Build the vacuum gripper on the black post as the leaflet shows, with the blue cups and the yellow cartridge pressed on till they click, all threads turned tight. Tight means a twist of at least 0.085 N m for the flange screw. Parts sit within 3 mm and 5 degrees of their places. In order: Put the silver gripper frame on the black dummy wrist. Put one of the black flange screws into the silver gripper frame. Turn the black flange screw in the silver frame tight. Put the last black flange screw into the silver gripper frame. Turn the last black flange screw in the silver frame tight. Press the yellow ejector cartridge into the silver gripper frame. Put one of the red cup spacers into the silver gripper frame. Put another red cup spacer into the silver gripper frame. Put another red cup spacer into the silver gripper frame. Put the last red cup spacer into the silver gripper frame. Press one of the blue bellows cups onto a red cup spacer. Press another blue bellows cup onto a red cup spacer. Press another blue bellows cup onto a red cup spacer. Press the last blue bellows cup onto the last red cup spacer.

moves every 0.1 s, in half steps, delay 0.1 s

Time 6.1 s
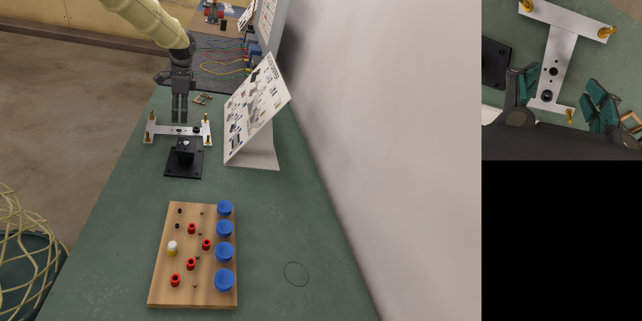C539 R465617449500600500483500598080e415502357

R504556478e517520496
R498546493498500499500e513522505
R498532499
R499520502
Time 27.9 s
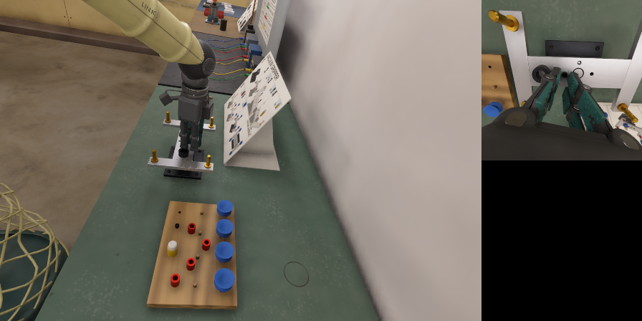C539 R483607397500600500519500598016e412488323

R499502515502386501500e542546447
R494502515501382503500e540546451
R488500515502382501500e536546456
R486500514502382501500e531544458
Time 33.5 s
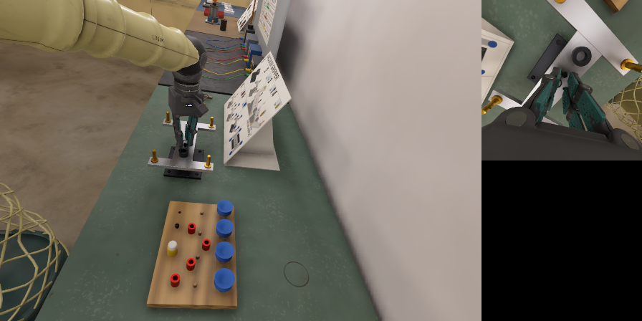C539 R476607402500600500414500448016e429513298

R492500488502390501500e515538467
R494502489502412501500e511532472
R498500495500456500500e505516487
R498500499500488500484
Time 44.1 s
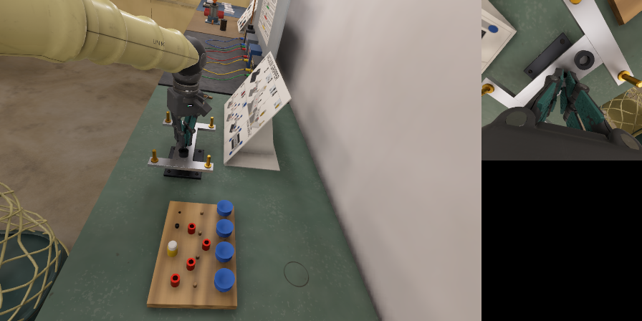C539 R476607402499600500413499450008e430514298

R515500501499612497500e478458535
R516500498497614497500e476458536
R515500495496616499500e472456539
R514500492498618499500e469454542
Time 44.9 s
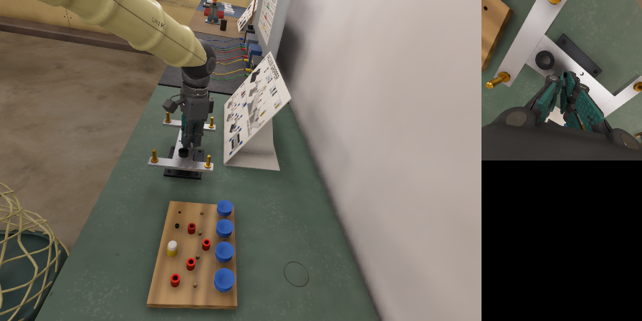C539 R482607400499600501466499594008e419496313

R500498489496574499500e472470539
R499498497498528499500
R500498500
hold
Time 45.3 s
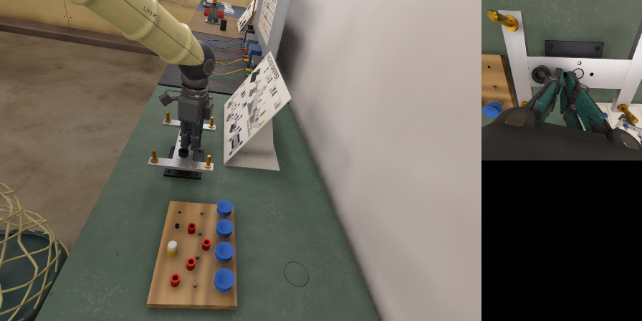C539 R482607397500600500521500598008e414490320

R500498500500500500510
R500498500500500500508
hold
hold
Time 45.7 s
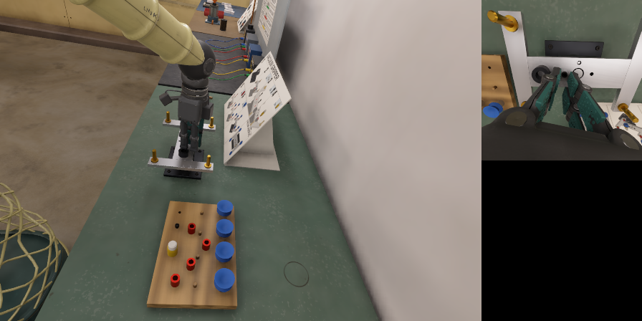C539 R483607397500600500521500598017e414490320

R499500502500494500500
R499500508500454500500
R499500513500408500500e533536465
R499502515500386500500e539546455
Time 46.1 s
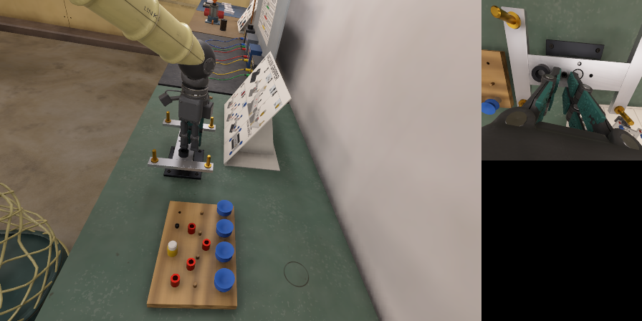C539 R482607398500600500507500600016e415491319

R494502515502382501500e538548457
R490500515502382501500e535546460
R487498512502382501500e530544460
R484500509502382501500e528544461
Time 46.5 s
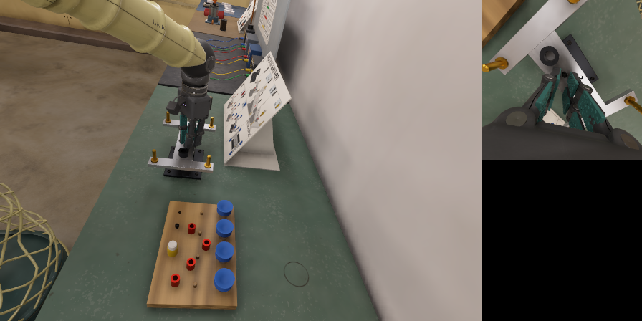C539 R481607401500600500428500570016e423501309

R483500504502384501500e524542464
R484500502502384501500e522540464
R484502498500386500500e522540465
R485502494500388500500e520540465
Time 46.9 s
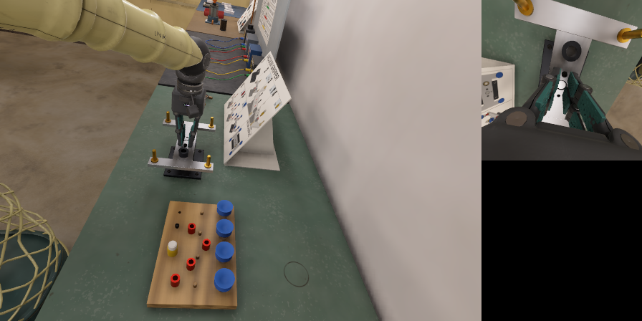C539 R478607403500600500401500489016e428510301

R486500492502390501500e515538465
R489500489502392501500e515538467
R492500488502392501500e515538467
R495500490502408501500e512532475
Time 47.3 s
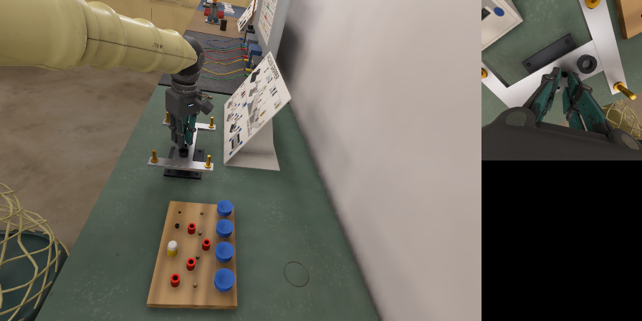C539 R475607401500600500441500419016e431518294

R498500495500452500500e505518487
R498500499500486500484
hold
hold
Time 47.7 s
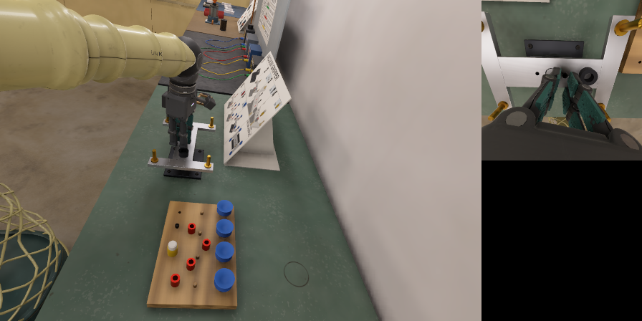C539 R475607399500600500479500402011e433523290

hold
R500500504500516500500
R503500510500558500500
R506500513498594499500e489468528
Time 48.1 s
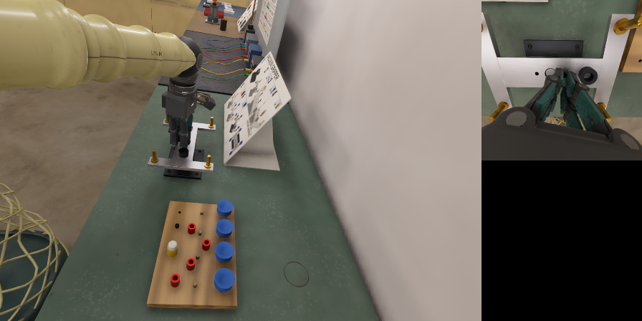C539 R475607399500600500475500403008e433522291

R508500514498608499500e488466532
R510500512498608499500e485464533
R514500509498610499500e483462532
R515500506498612499500e481460533
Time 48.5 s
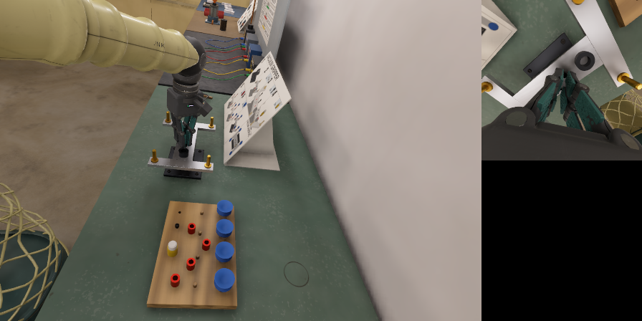C539 R476607402499600500415499447008e430515297

R516500504499612497500e478458535
R515500499497612497500e476456536
R515500495496616499500e475456538
R514500492498618499500e472454539
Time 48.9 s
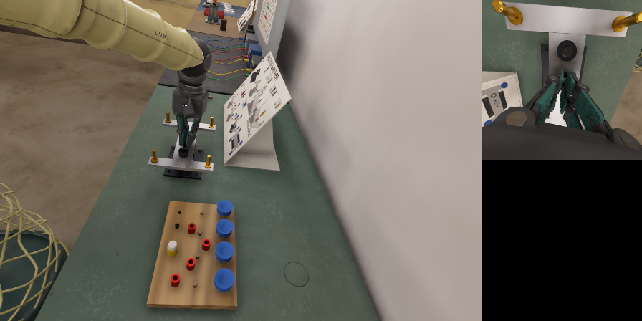C539 R480607402499600500404499528008e426507305

R512498490497618497500e468454539
R509498486496618499500
R506498485496620499500
R502498484496618499500e459452551
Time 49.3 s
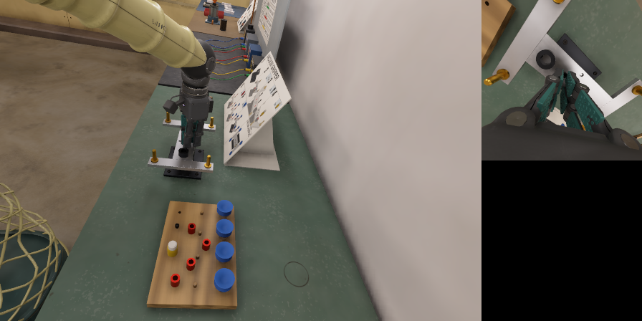C539 R482607400499600501461499592008e420498312

R500498489496584499500
R500498496498536499500
hold
hold
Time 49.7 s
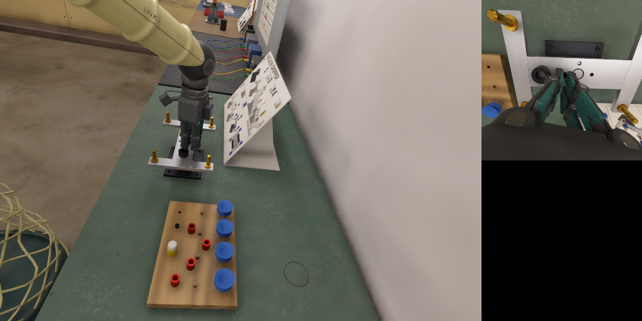C539 R482607397500600500520500598008e414490320

R500498500500500500510
R500498500500500500508
hold
hold
